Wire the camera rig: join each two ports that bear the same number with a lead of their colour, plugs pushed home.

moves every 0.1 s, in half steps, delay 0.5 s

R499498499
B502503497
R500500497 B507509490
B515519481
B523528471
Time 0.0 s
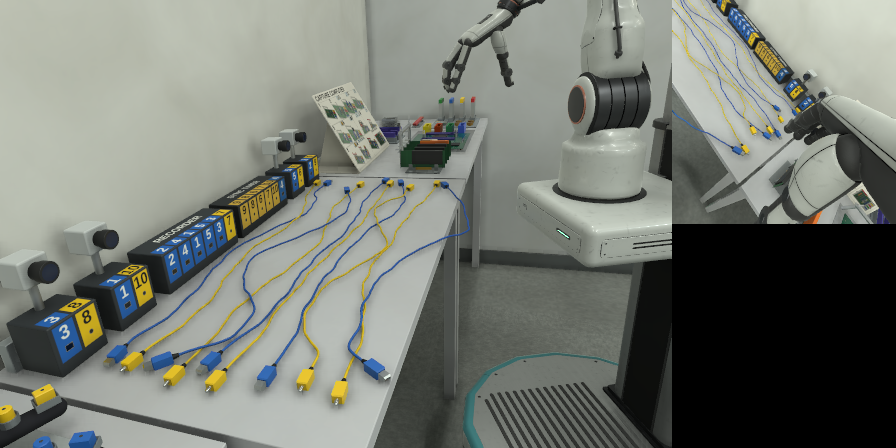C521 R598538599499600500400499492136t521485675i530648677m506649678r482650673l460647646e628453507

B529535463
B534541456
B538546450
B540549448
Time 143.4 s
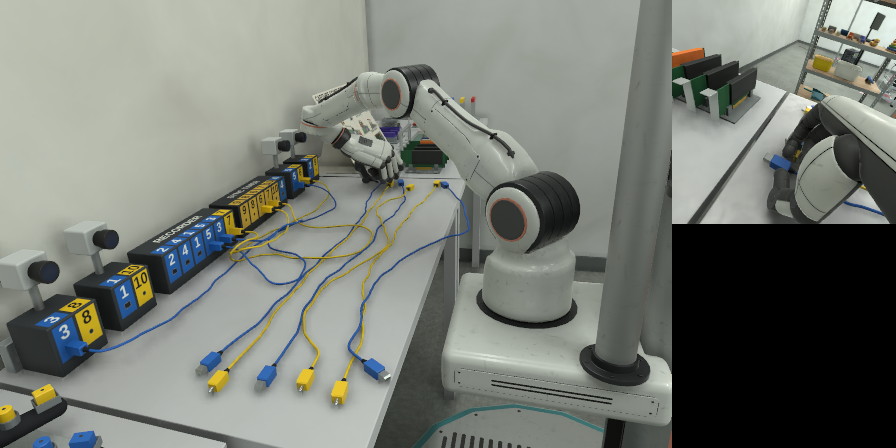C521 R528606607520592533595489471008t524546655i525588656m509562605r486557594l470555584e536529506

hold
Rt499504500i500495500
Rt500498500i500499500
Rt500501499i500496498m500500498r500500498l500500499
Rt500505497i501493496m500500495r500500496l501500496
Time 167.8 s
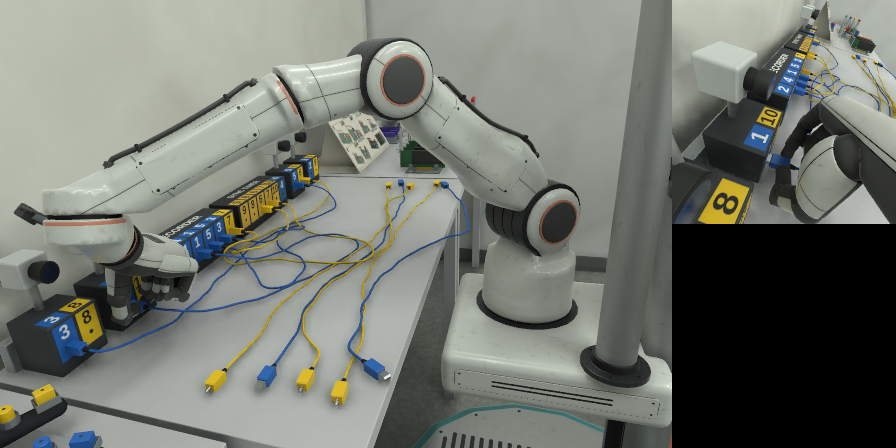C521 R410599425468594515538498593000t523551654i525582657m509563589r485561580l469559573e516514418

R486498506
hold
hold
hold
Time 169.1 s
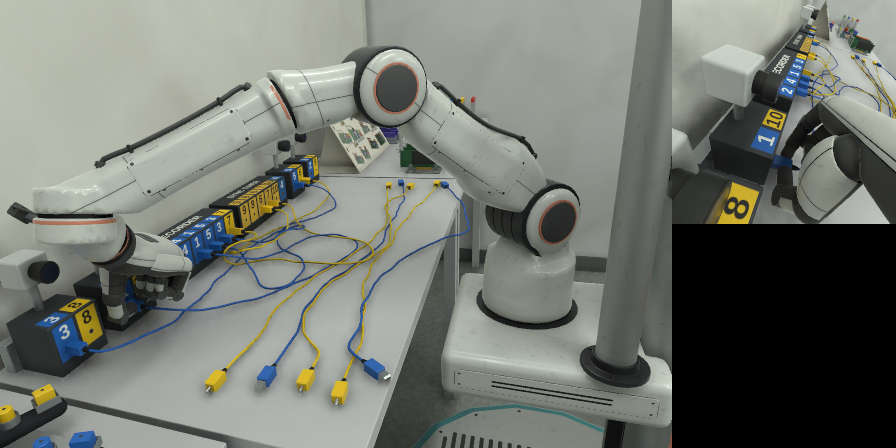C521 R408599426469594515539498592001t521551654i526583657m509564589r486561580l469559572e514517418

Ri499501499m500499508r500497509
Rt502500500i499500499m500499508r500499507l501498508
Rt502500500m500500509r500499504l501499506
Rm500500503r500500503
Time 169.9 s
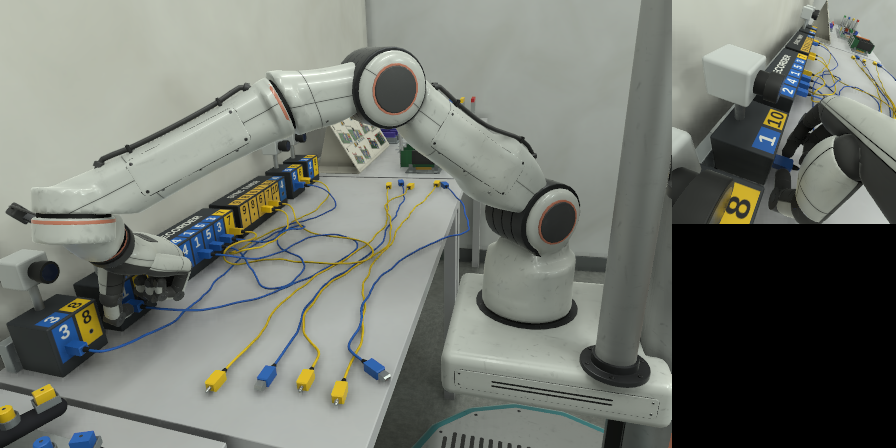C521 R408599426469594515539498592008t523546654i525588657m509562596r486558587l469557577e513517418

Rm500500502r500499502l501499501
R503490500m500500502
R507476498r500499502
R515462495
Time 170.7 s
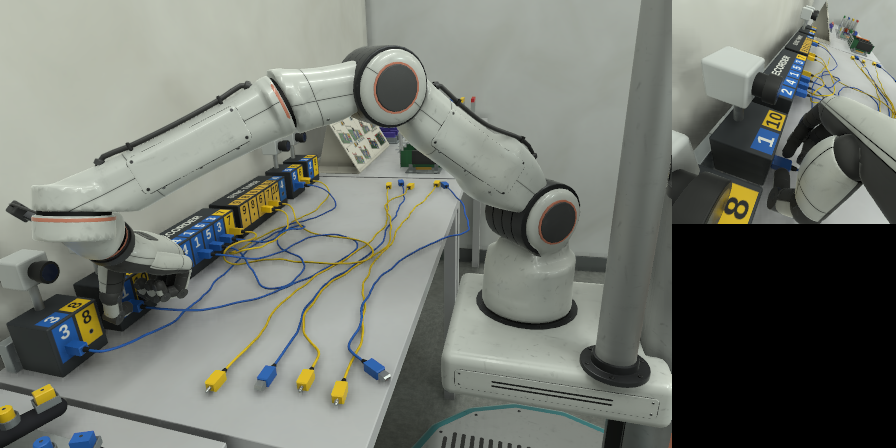C521 R408598426469594515539498592007t524546654i525588657m509561605r486558593l470555584e514517418

R528470493
R517480496
R510492498
hold
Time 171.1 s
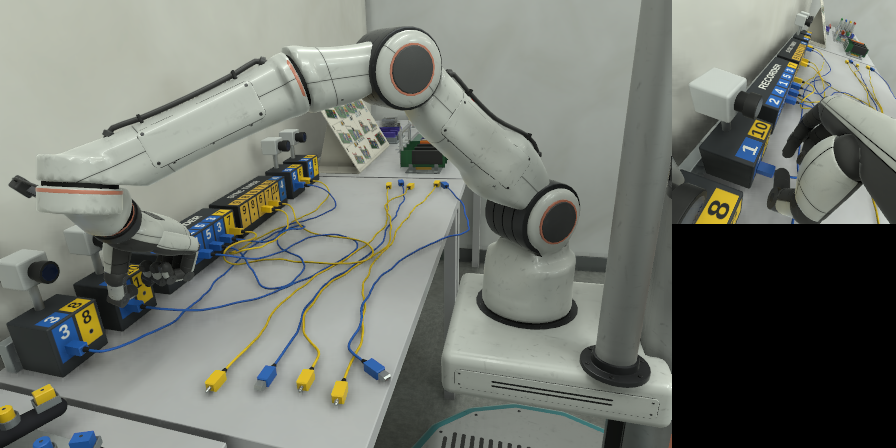C521 R414589424469594515538498592007t524546654i525588657m509561605r486557594l470555584e519512419

R501498501
hold
B500495500
B500483500
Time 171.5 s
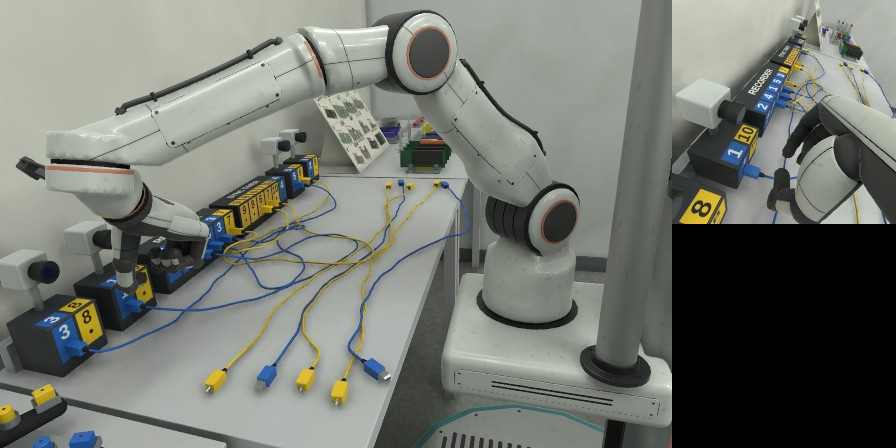C521 R419584422469594515538498592007t524546654i525588657m509561605r486557594l470555584e524507419

B500469500
B500461500
B500465500
B500480500
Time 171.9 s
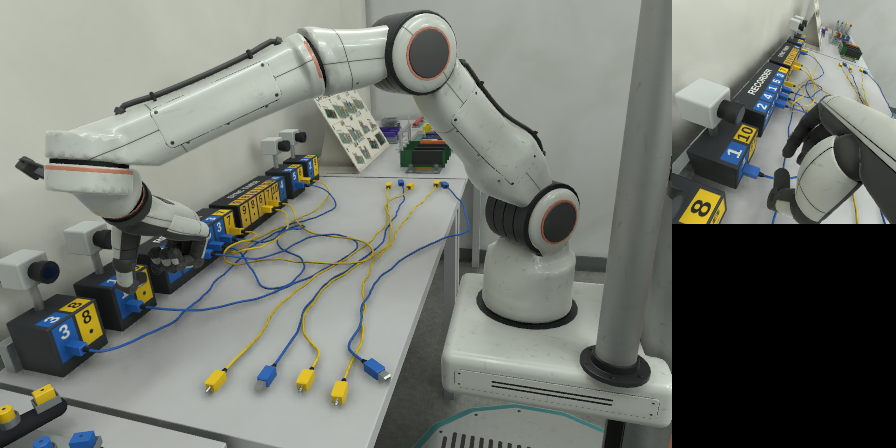C521 R419584422469594515539498592007t524546654i525588657m509561605r486557594l470555584e524507419

hold
hold
hold
hold
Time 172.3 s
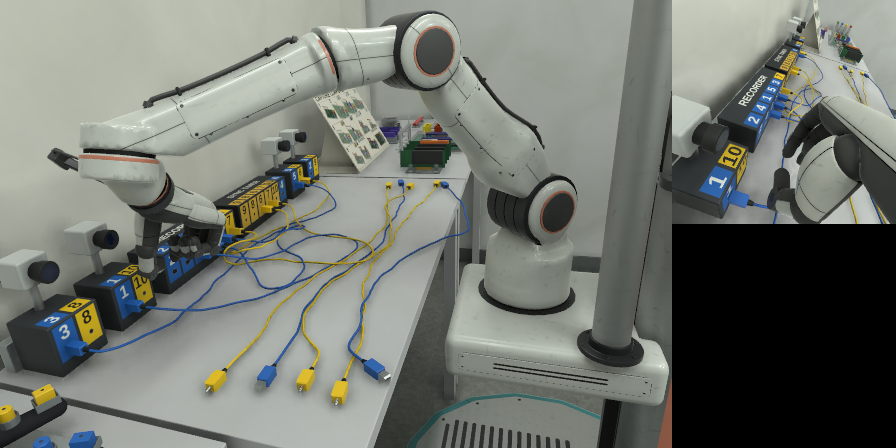C521 R424584435469594515539498592007t524546654i525588657m509561605r486557594l470555584e527507430

hold
hold
hold
R511492488500494500500
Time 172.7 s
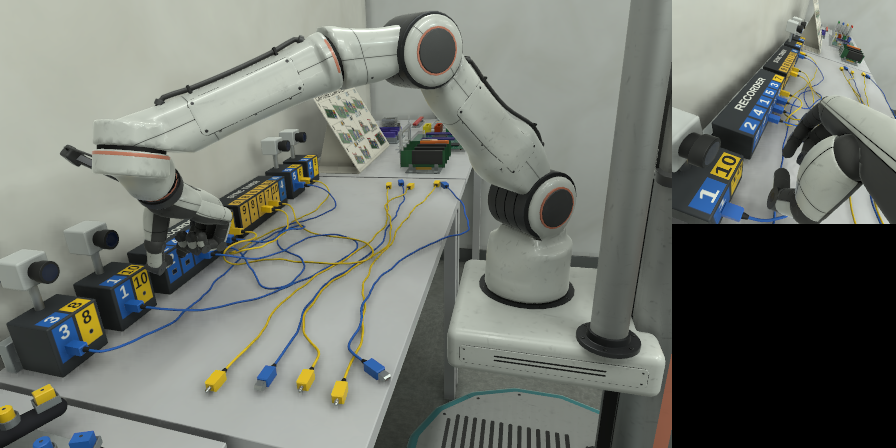C521 R424584437469594515539498592007t524546654i525588657m509561605r486557594l470555584e529507434

R521488476500486500500
R527490470499476501500
R527496470497470500500
R525500469497466500500
R525502472497464500500
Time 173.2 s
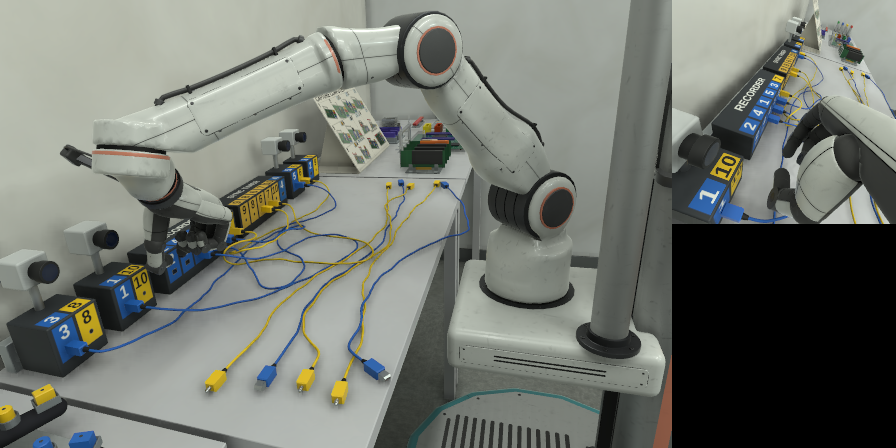C521 R424584437469594515539498592007t524546654i525588657m509561605r486557594l470555584e529507434

R524504473497462500500
R523504475497462500500
R523506475497464500500
R523504475497464500500
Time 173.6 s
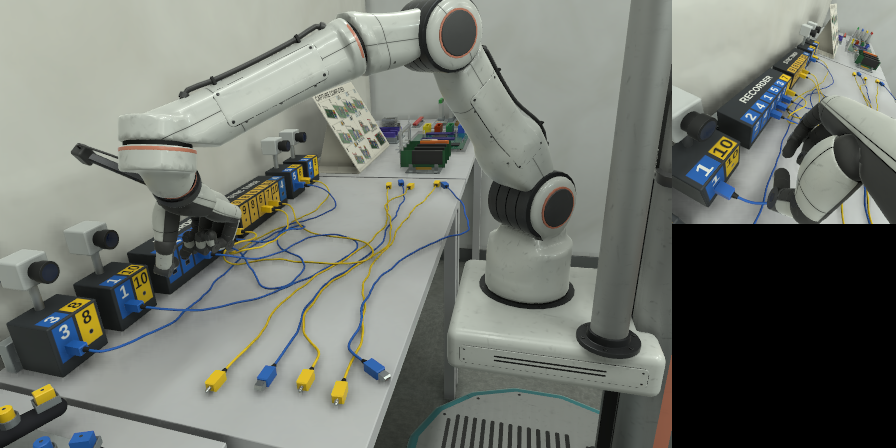C521 R429583431467594509523499597007t524546654i525588657m509561605r486557594l470555584e537501435

R523504475497464500500
R521504476497464500500
R521506476496464499500
R521506476497464497500
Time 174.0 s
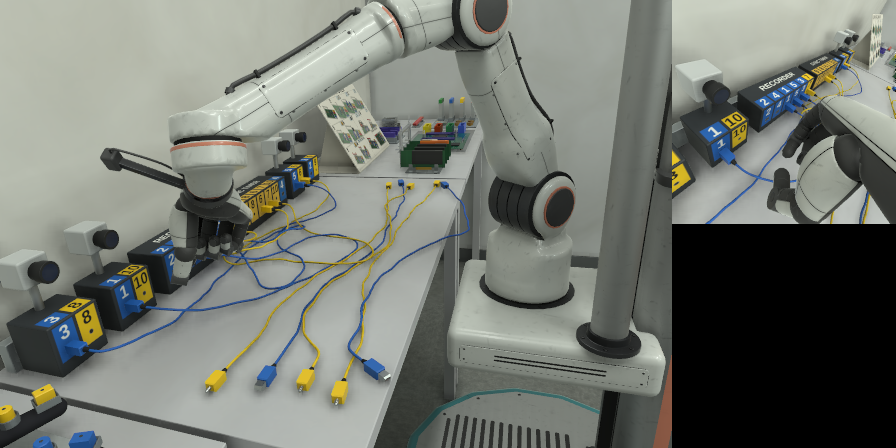C521 R433584424466594498495500600007t524546654i525588657m509561605r486557594l470555584e548495439

R521506476497462500500
R521508473497464500500
R524510470497464500500
R524514468497464500500
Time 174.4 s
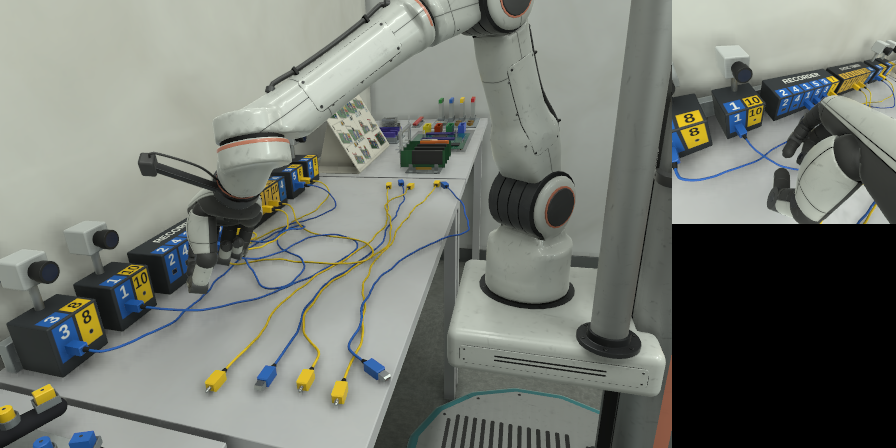C521 R438586418467594488468501595007t524546654i525588657m509561605r486557594l470555584e558491443

R526518465497464500500
R529522462496462499500
R534526456496464499500
R536532451497466500500
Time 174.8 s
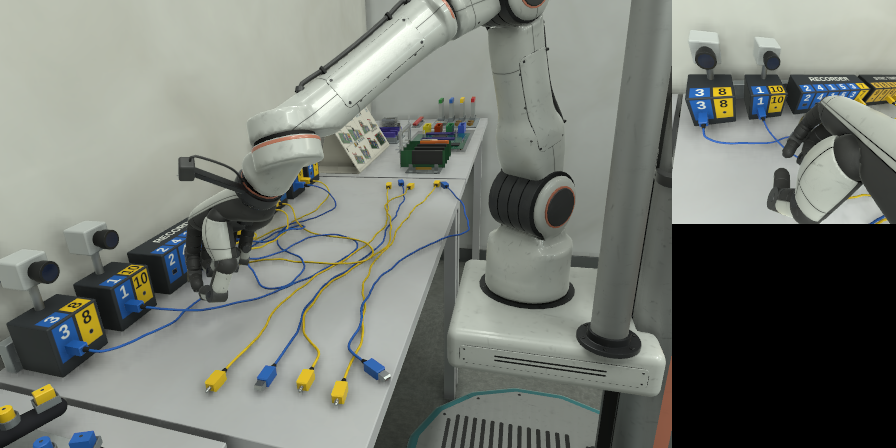C521 R443588412473594478443503582007t524546654i525588657m509561605r486557594l470555584e565488447

R533534454497474500500
R528530463497482500500
R516518479
hold
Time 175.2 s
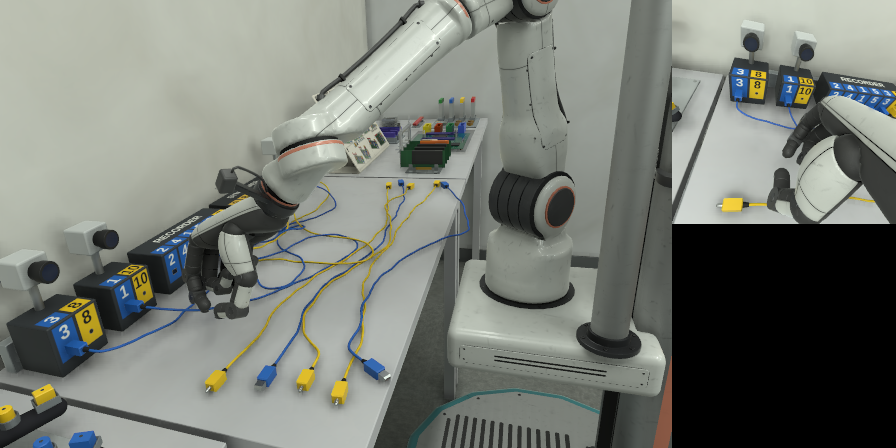C521 R448593403480593470423504563007t524546654i525588657m509561605r486557594l470555584e570487450

hold
hold
hold
hold
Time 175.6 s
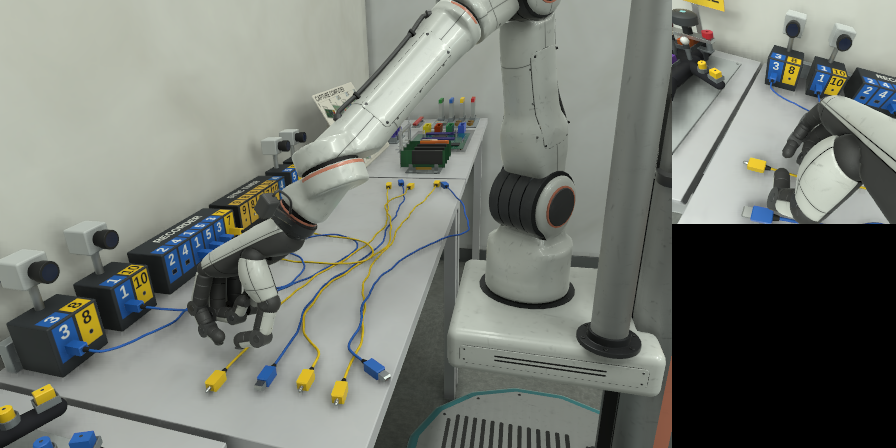C521 R455600393487593466412505547007t524546654i525588657m509561605r486557594l470555584e571487450

R499500501
hold
hold
hold
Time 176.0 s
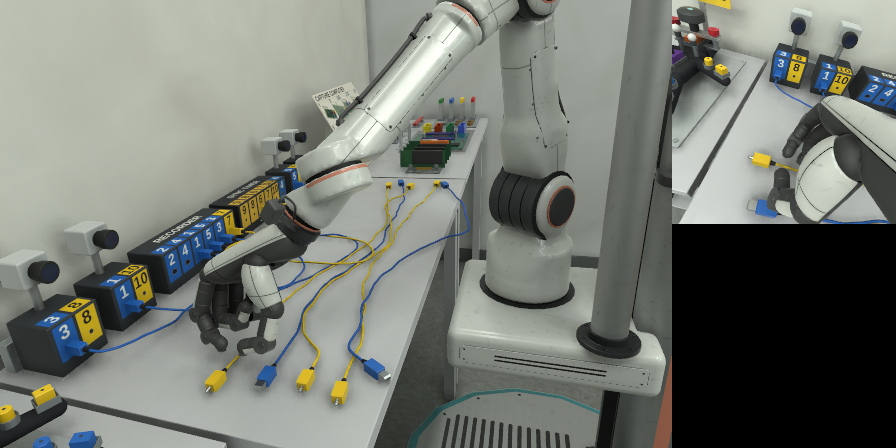C521 R456600392487593465411505546007t524546654i525588657m509561605r486557594l470555584e570487450

R491504489
R482510478500502500500
R479518473497504500500
R482522476
R489524485
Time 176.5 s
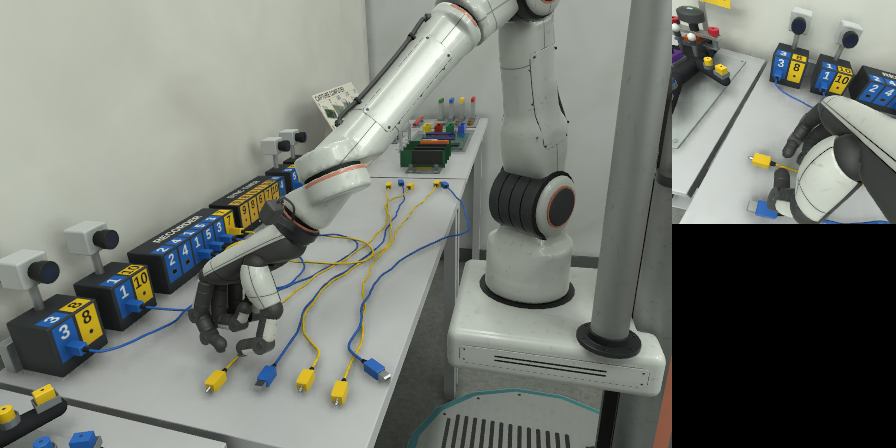C521 R456601392487593465411505546007t524546654i525588657m509561605r486557594l470555584e570487449

R498522496
R501512501
hold
Rt500500501
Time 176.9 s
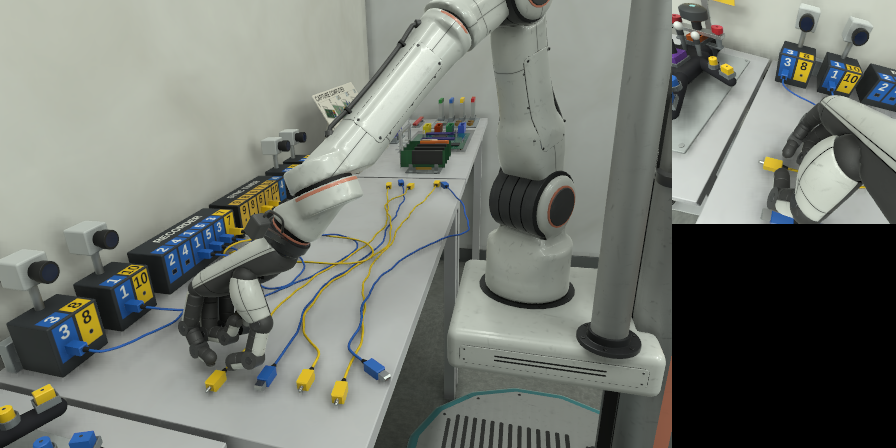C521 R452604387487593465412506548007t524546654i525588657m509561605r486557594l470555584e565489446

hold
Rt500502500i500497500
Rt500505500i501495500
hold
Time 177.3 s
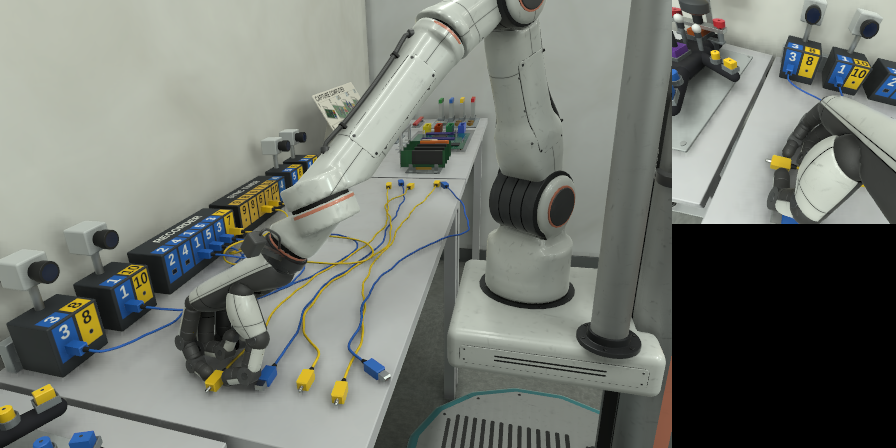C521 R451608386486592464412505548007t524546654i525588656m509561605r486557594l470555584e562490443

Ri501495500
Rt500499499i500499499
Rt500503498i500496498m500500497r500500497l500501498
Rt501507496i501493496m500499495r500500496l501501496
Rr500500496
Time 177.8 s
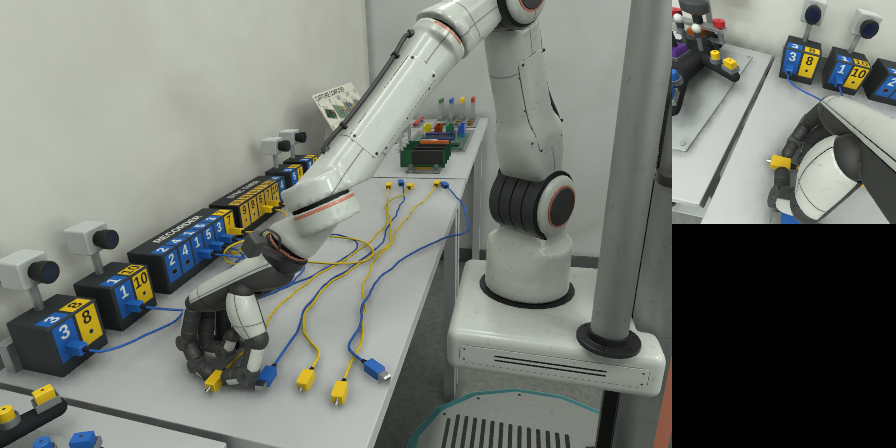C521 R451608386486592464412505548003t524549655i526585657m509561605r486557594l470555584e562490443

Ri501493497m500500495r500500496l501501496
Rt500503500i500496499m500500495r500500496l501501496
Rt500502500i500497499r500501496
Rm500500496r500501496l500501497
Rt500503499m500500496r500501496l500501497
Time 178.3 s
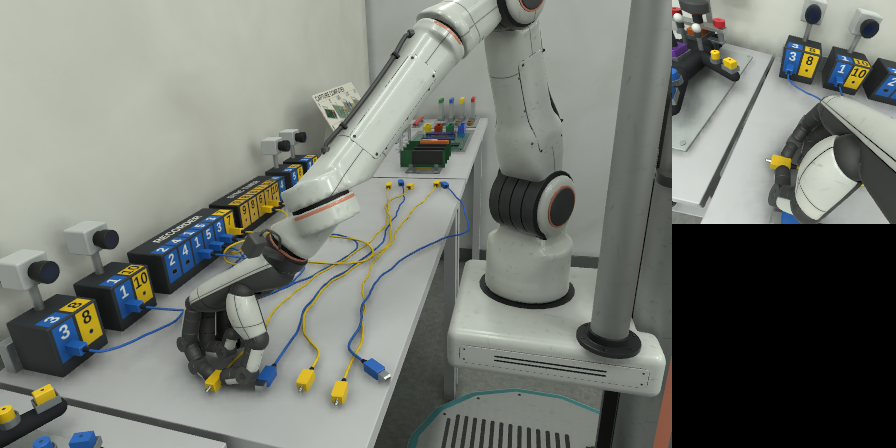C521 R451608386486592464412505548000t525550654i526583656m509561601r486557591l470556582e562490443

R500494503t500504498i501496498m500501496r500501496l500501497
R497476506t500505498i501495498m500501497l500501497
R495454512500502500500m500502498r499501497
R487438523499512499500t501506498i501494497m500502498r499502498
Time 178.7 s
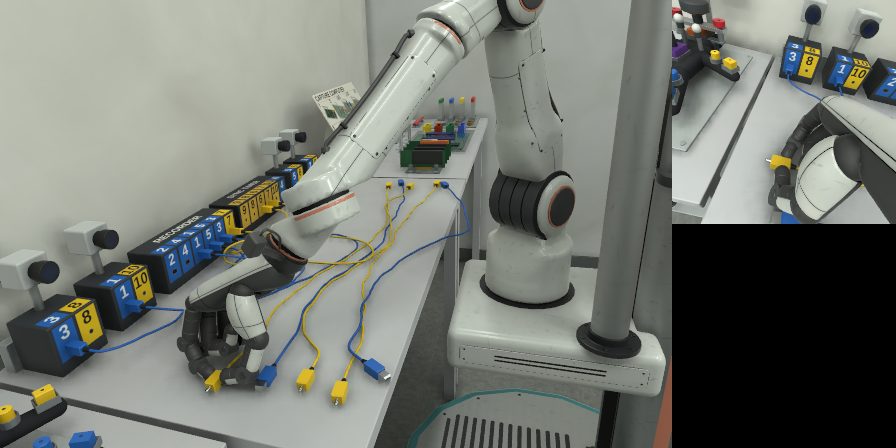C521 R451608386486592464412505548001t525550654i526583656m509561596r486558586l470557577e562490443

R482436535499524499500t501505498
R481454539496532499500t501506498m500501499r500502499
R481478539496534499500t500507498i501493497
R481494539496536499500t501508497i502492496
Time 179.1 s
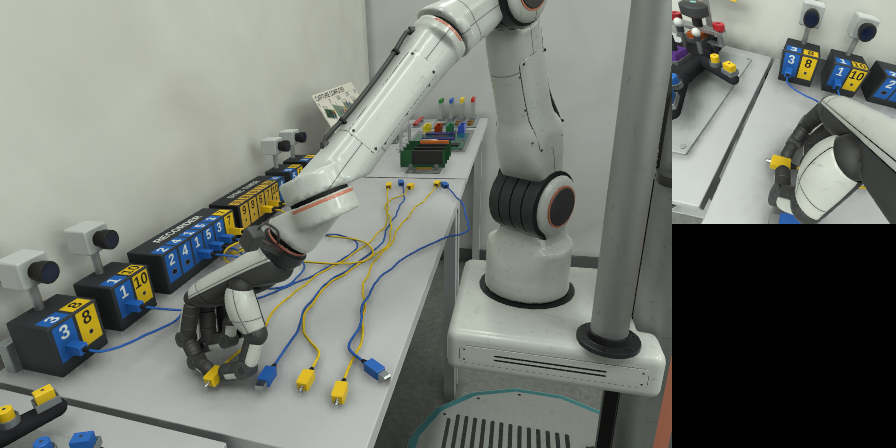C521 R450605386486592464412505548001t524550654i526583656m509562591r486558582l469559573e562489444

R479498538496538499500t501509496i502490495
R481498536497538497500t501510496i502489495
R482498538496536496500t501512495i502488494
R482500538496536499500
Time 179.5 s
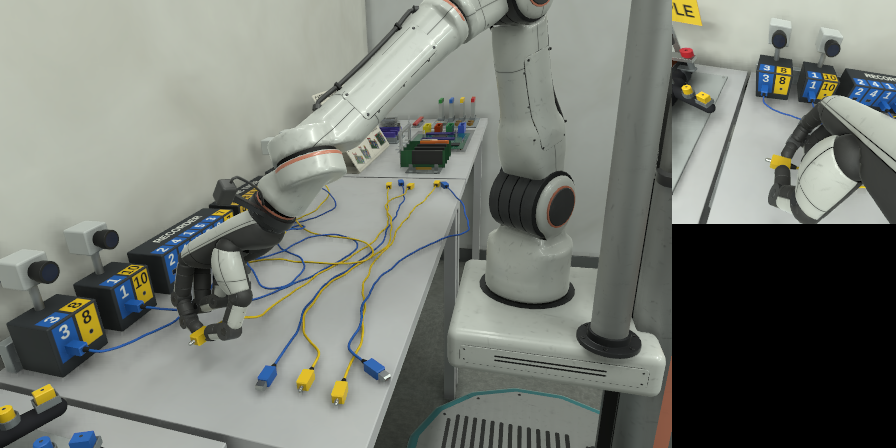C521 R447594394481592465423508563002t525550654i526582656m509564590r486560580l469559573e566488447

R482500538496538499500
R481500536496536499500
R481498536496536499500
R481500536497538497500
